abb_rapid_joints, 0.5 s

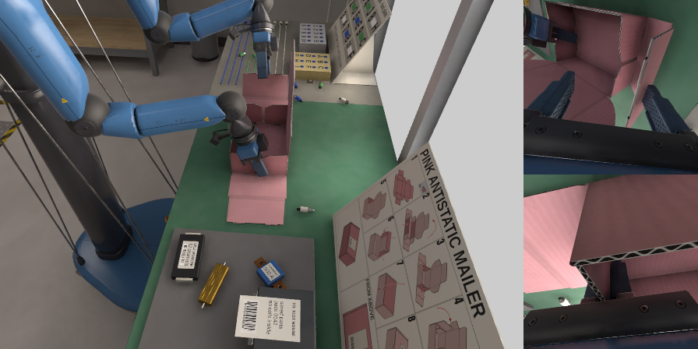R joints -15 4 90 -5 -74 14, 524 -115 19, 35 1 -94, -3 100 0, 7. L joints 12 10 98 42 -105 0, 507 160 147, 11 -64 -76, 6 77 -64, 94. Torso joints 816. Base. Camera 569 -814 731, -5 69 -72, 100 8 1
T_ROB_R: MoveAbsJ [-14.8,3.9,90.2,-4.7,-74.4,13.6], vmax, fine, tool0;
T_ROB_R: g_MoveTo 6.6;
T_ROB_L: MoveAbsJ [12.0,10.2,98.3,42.2,-105.3,-0.2], vmax, fine, tool0;
T_ROB_L: g_MoveTo 93.8;
Set_torso [816.1];
Set_base [0.0,0.0,0.0];

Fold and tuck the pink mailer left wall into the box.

T_ROB_R: MoveAbsJ [-15.0,4.2,87.6,-4.9,-72.2,14.1], vmax, fine, tool0;
T_ROB_R: g_MoveTo 3.9;
T_ROB_L: MoveAbsJ [5.7,10.1,92.1,38.6,-98.7,1.3], vmax, fine, tool0;
T_ROB_L: g_MoveTo 93.7;
Set_torso [815.0];
Set_base [-0.1,0.2,0.0];
